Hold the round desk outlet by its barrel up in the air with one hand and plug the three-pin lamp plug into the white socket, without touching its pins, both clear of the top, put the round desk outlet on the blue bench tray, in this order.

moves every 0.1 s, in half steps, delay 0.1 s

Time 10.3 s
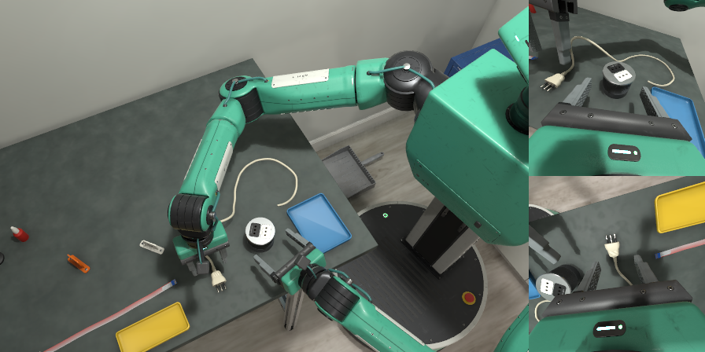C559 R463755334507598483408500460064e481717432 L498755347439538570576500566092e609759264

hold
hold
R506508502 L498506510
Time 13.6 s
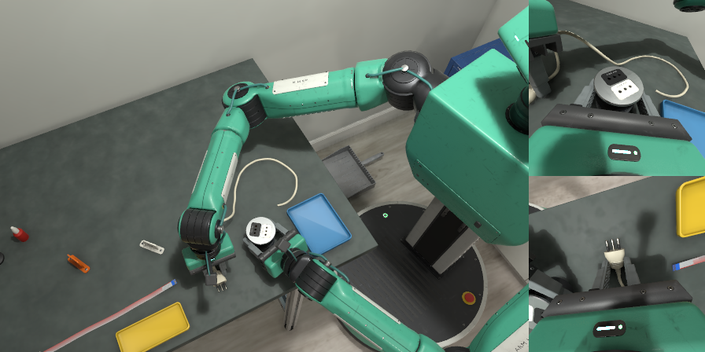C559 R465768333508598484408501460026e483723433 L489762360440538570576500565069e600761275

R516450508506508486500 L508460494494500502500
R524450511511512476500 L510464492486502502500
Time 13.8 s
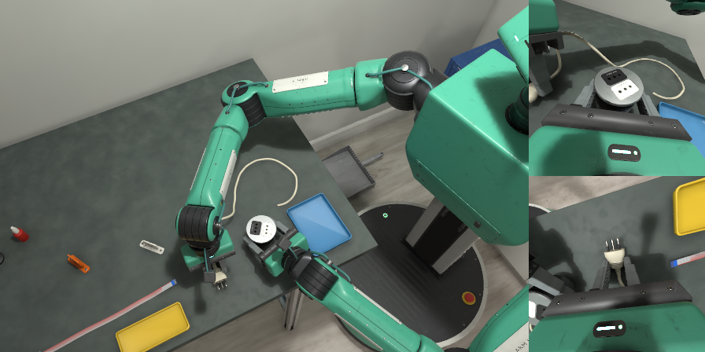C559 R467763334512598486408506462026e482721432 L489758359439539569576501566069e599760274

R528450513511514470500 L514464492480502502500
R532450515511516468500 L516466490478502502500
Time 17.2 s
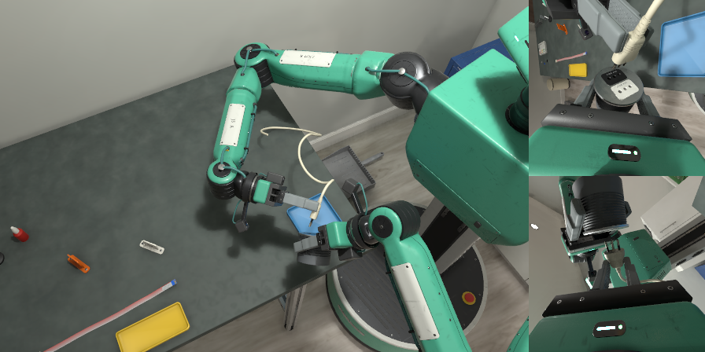C559 R524714353594497467519587546026e490719463 L518726334438578508577559523069e588711249

hold
hold
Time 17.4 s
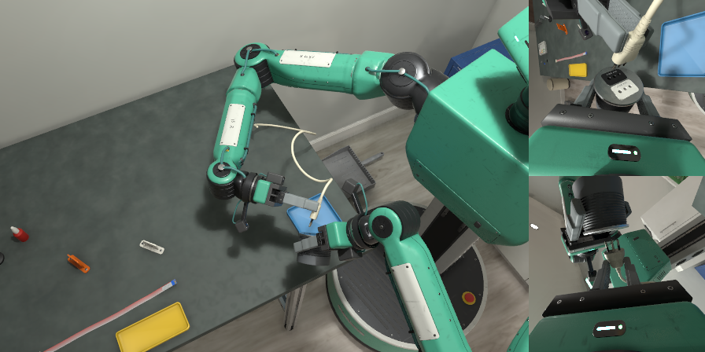C559 R524714353594497467519587546026e490719463 L518726334438578508577559523069e588711249

hold
hold
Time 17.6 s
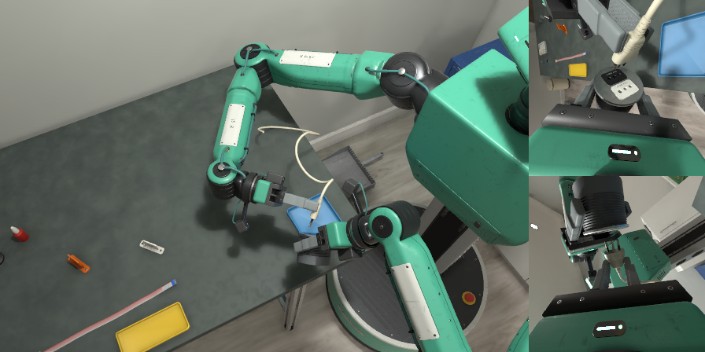C559 R524714353594497467519587546026e490719463 L518726334438578508577559523069e588711249

hold
hold
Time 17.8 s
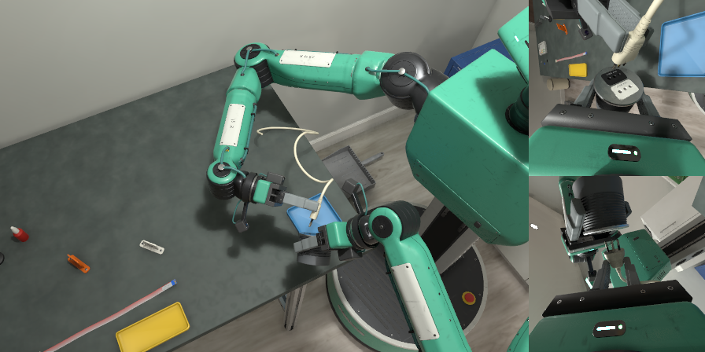C559 R524714353594497467519587546026e490719463 L518726334438578508577559523069e588711249

hold
hold
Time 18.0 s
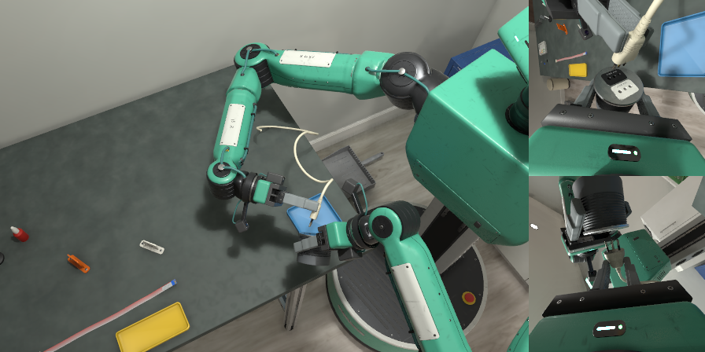C559 R524714353594497467519587546026e490719463 L518726334438578508577559523069e588711249

hold
hold
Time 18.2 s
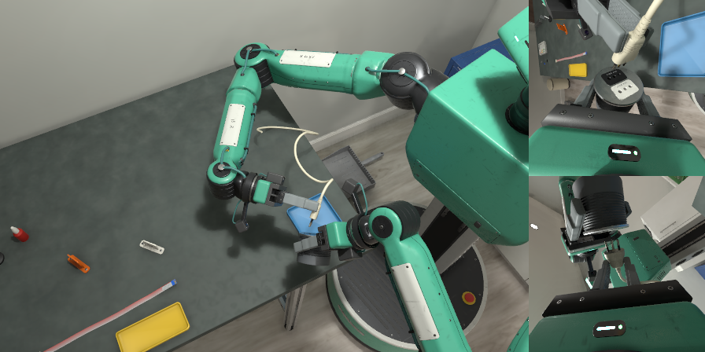C559 R524714353594497467519587546026e490719463 L518726334438578508577559523069e588711249

hold
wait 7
R504496498500496498500 L502496502500504504500
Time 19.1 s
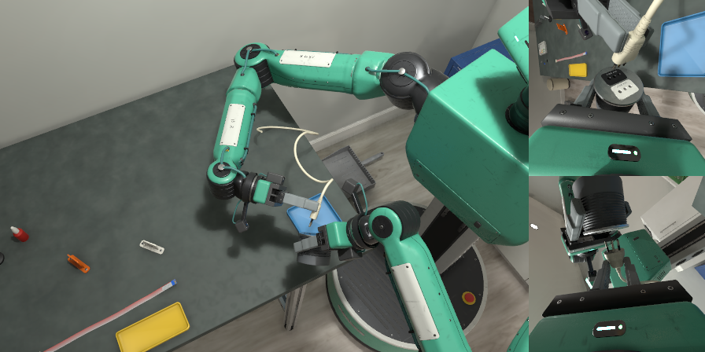C559 R524714353594497467519587546026e490719463 L518726334438578508577559523069e588711249

R508494498498492496500 L502496502500508506500
R518494492498488494500 L502496502502512508500
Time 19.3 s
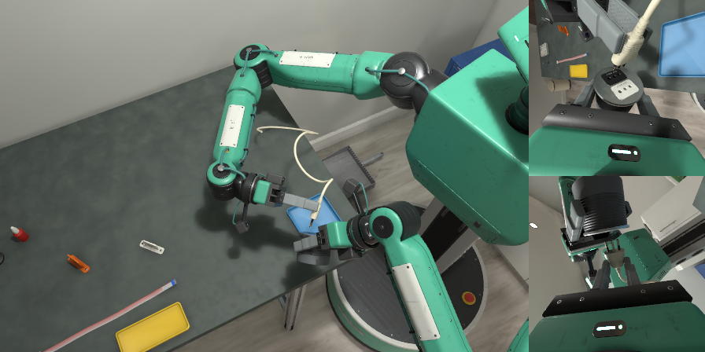C559 R524714353595496469519587546026e489719462 L518726334437577509577560522069e588712249

R526492487498486492500 L500494504504514508500
R524492487498488492500 L500494504504512508500
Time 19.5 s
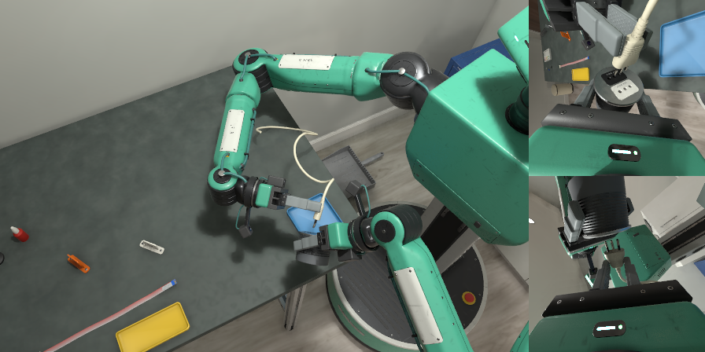C559 R526713352596493473519587546026e489720460 L517725334435575512576562519069e590712248

R516494490498492494500 L500496504502510506500
R510498492
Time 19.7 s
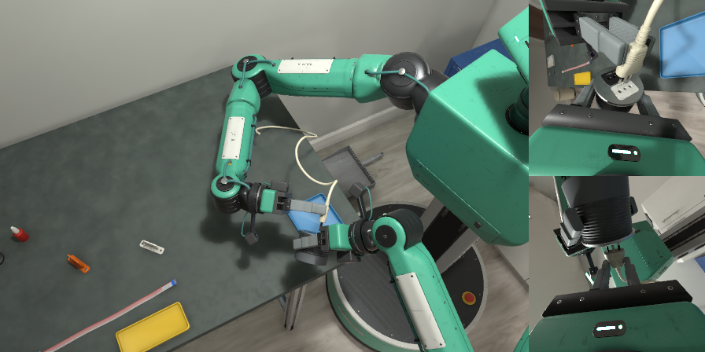C559 R528712350597489478520587546026e488723455 L517725335434573517575564516069e592714247

R508500492500498500500
R506500494
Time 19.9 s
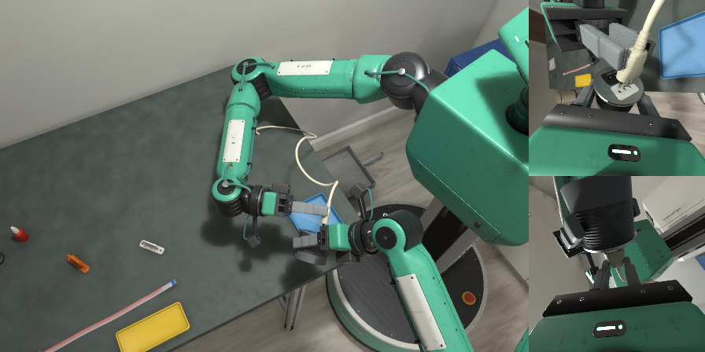C559 R529713349597489479520587546026e488723454 L517725335434573517575564515069e592714247

hold
hold
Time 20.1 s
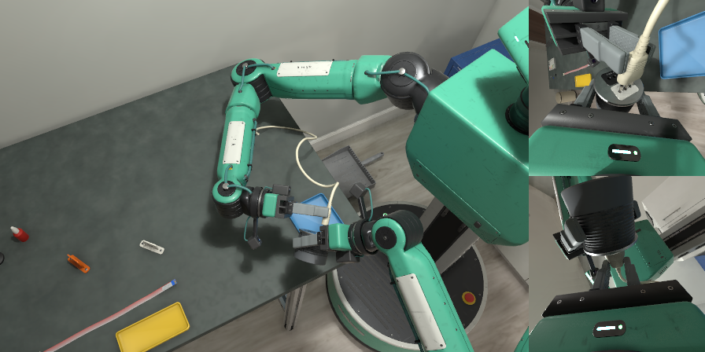C559 R529713349597489479520587546026e488724453 L517725335434573517575564515069e592714247

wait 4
R502498498
R502500496
R502502492
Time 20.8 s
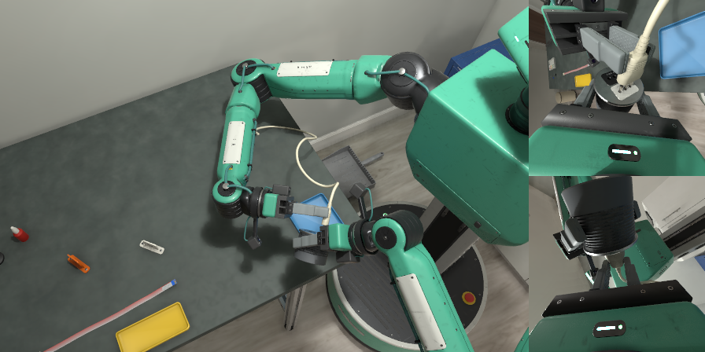C559 R529713349597489479520587546026e487724453 L517725335434573517575564515069e592714247

R500504490
R498506486
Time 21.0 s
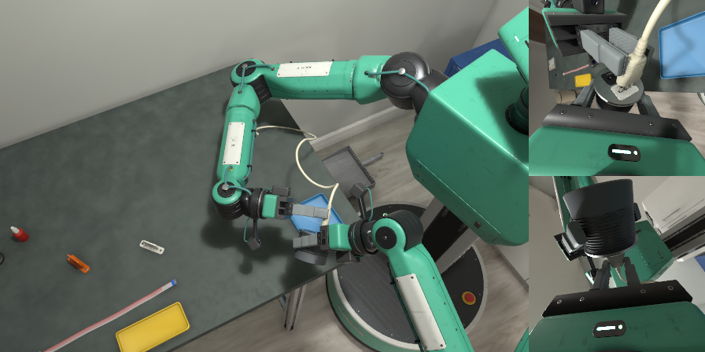C559 R529713348597489479520587546026e487724453 L517725335434573517575564515069e592714247

R498508484
R496510478
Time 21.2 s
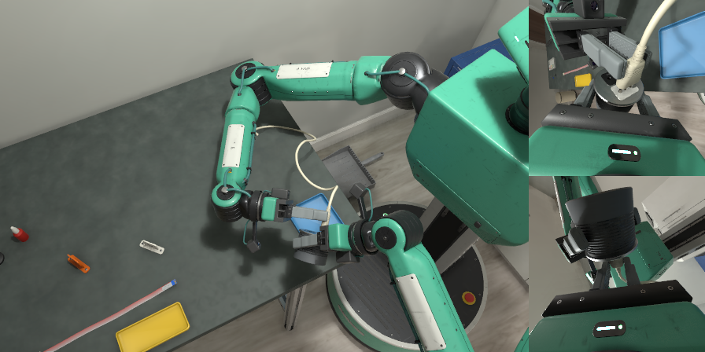C559 R529714347597489479520587546026e487725451 L517725335434573517575564515069e592714247

R497512472
R497514472
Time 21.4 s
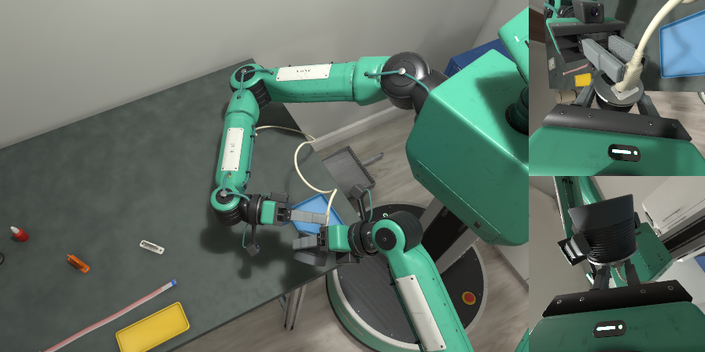C559 R528715345597489480519587546026e487725449 L517725334434573517575564515069e592714247

R495514472
R495514472
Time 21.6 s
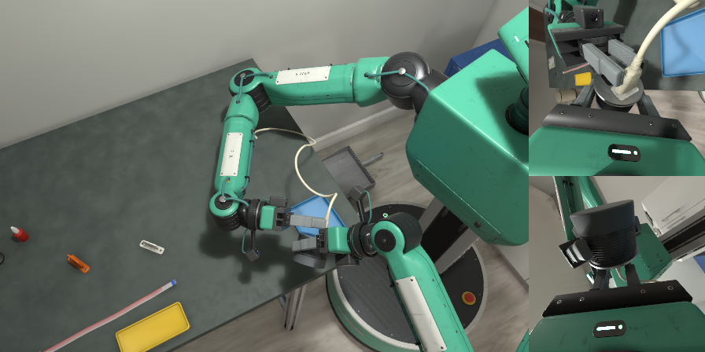C559 R528716343597488481519587546026e486727445 L516726333434573516575564515069e593714246

R495512476
hold
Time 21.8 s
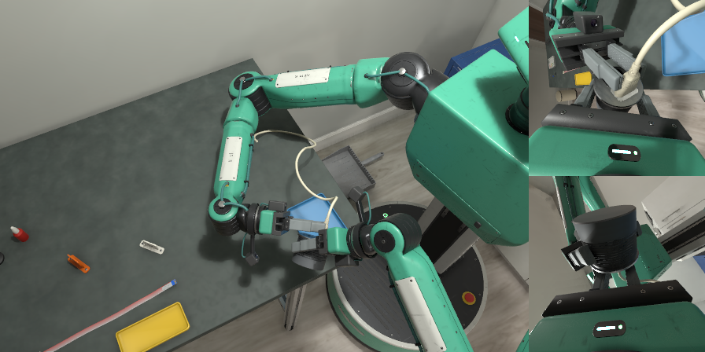C559 R527717341598488482519586546026e486727444 L516726333434574515575564515069e593714246

hold
R500500498
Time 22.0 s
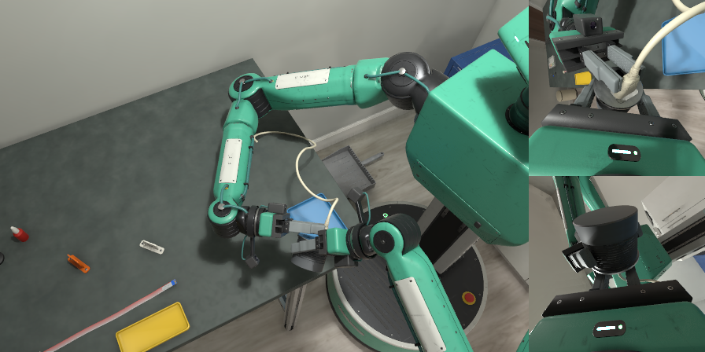C559 R527717341598488482519586547026e486728444 L516727332434574515575564514069e593714246

R504494508
R504490516
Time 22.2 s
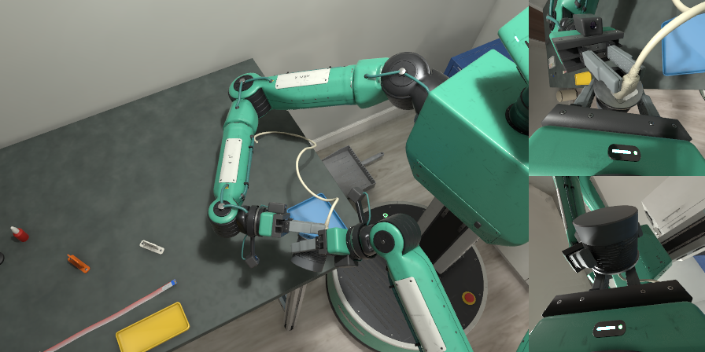C559 R528716342597488481520586547026e486727446 L516726333434573516575564514069e592714247

R504490518
R504492512
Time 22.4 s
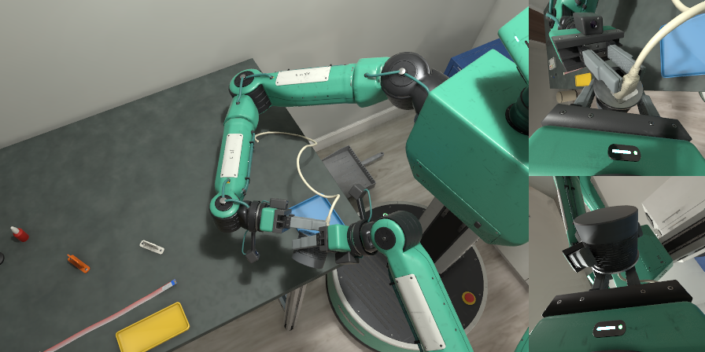C559 R528716343597489479520586546026e487726448 L517725335434573516575564515069e591714247

hold
hold
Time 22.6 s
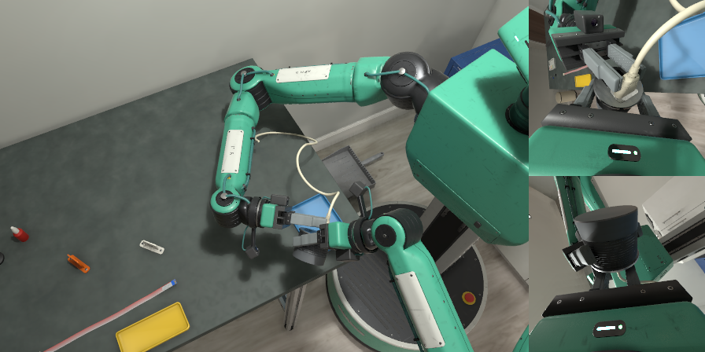C559 R528715344597489478520587546026e487726449 L517725336434573517575564515069e591714247

hold
R500498502500498500526
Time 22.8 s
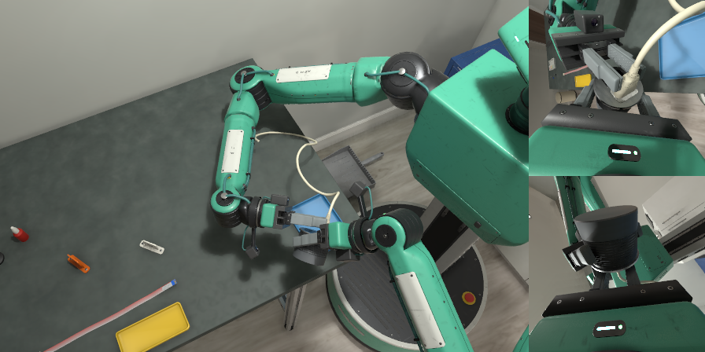C559 R528715344597489478520587546026e487726449 L517725335434573517575564515069e591714247

R500500498
R500502496
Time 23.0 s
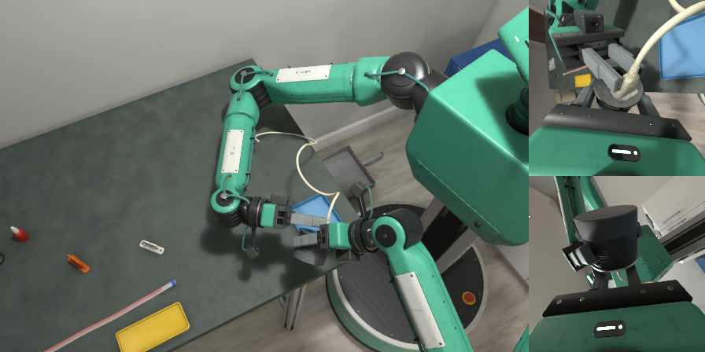C559 R528715344597489479520587546049e487726448 L517725335434573517575564515069e592714247

hold
hold
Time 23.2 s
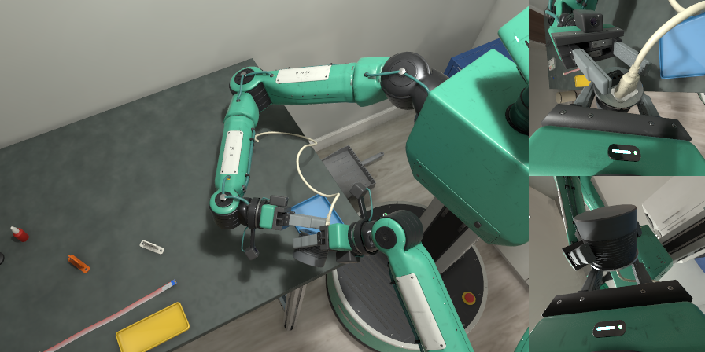C559 R528716344597489479520587546052e487726448 L517725335434573517575564515069e592714247

hold
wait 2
R486498504
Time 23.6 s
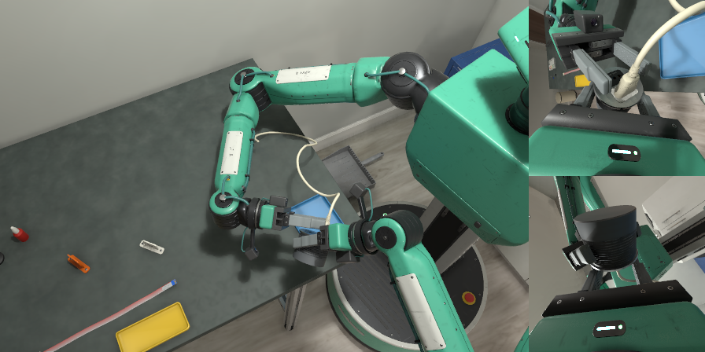C559 R528716344597489479520587546052e487726448 L517725335434573517575564515069e592714247

R464498507
R440490509
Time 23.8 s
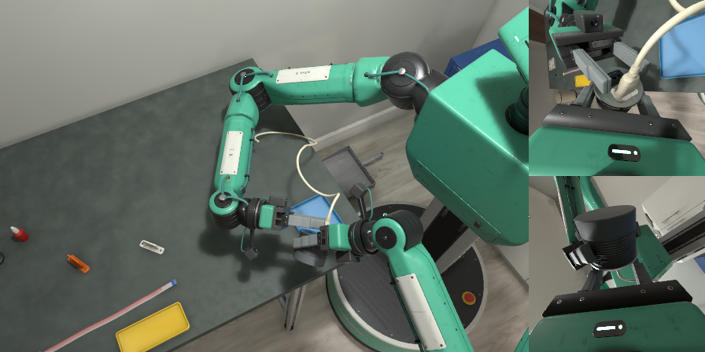C559 R525716344597489479519586546052e487726448 L517725335434573517575564515069e592714247

R426480508 L504498502502500500500
R426464502 L506498508508500498500
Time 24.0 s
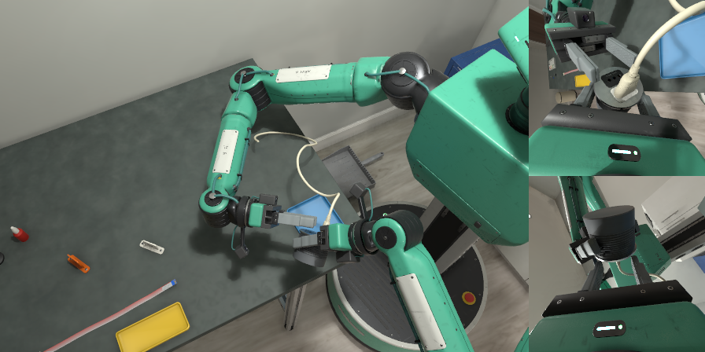C559 R518715345597489479520586546052e486724448 L517725335434573517575564515069e592714247

R432450497 L510498516516498496500
R442436491498500500500 L513502528524498495500
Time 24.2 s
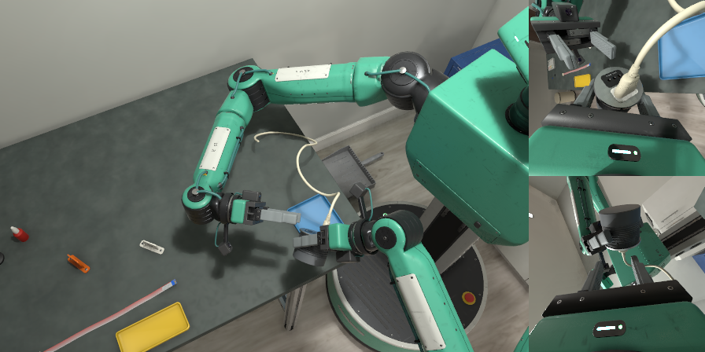C559 R509711345597489479520586546052e485722445 L517725336435573520576563518069e592716247

R452430487 L515506538532498491500
R466436485 L517512542536496491500
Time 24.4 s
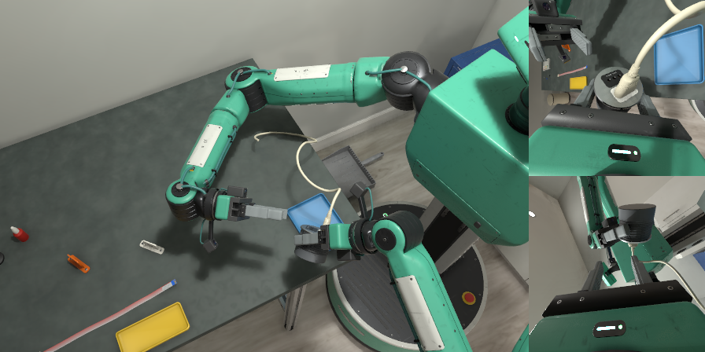C559 R503704344597489479520587546052e483719442 L518726340437573526577559524069e592720249

R478450488 L517516544536496491500
R490472492 L519520544534498491500
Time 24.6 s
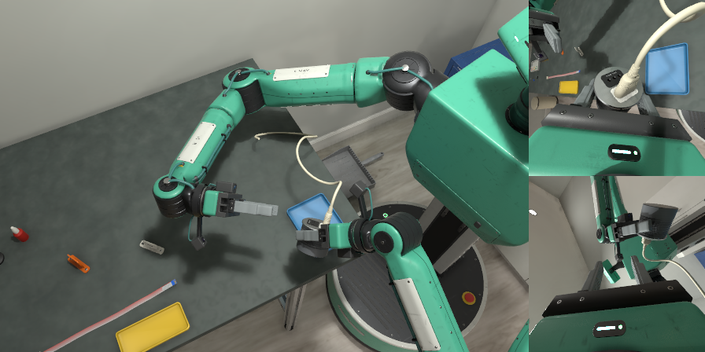C559 R500699343597489479520587546052e482718440 L519727343438572533579553531069e593723249

R498488498 L519524544534498489500
L517528546536496489500
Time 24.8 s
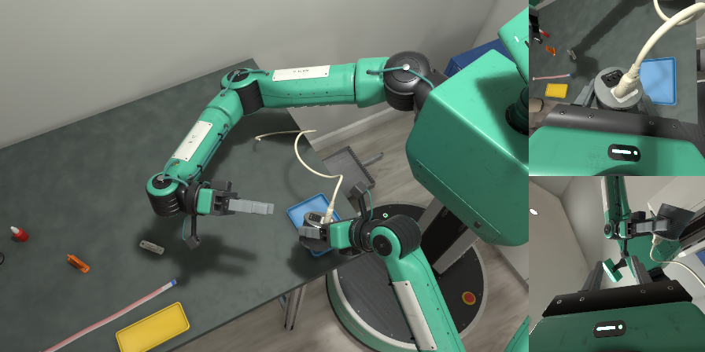C559 R498695342597489479520587546052e482717438 L522731349441568543581544540069e595733253

L517530544536496491500
L517534542536496491500
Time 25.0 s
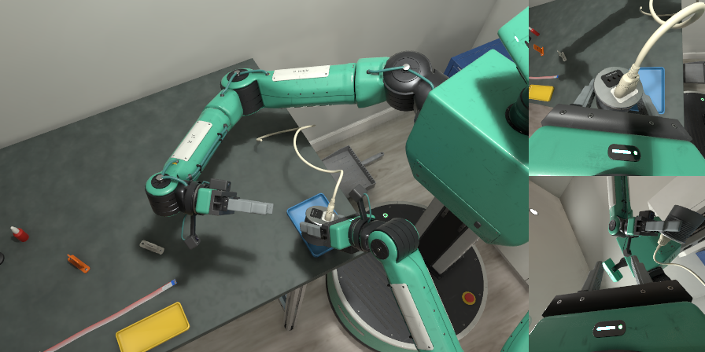C559 R498695342597489479520587546052e482717438 L523734354443565551582534547069e598740255

L517538540536496491500
L515540538534498491500
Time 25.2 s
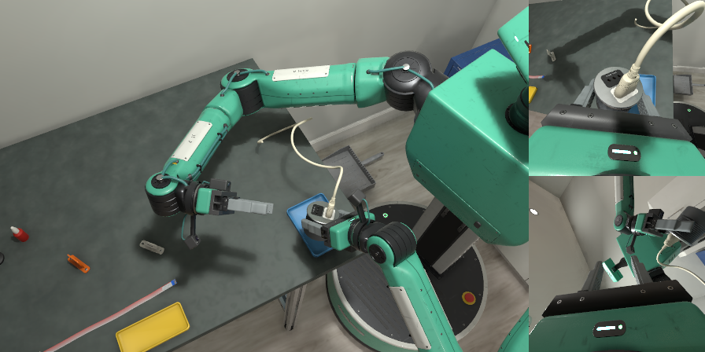C559 R498695342597489479520587546052e482717438 L525738359445559559582525552069e602748258

L513542534534498491500
L511546530534496491500
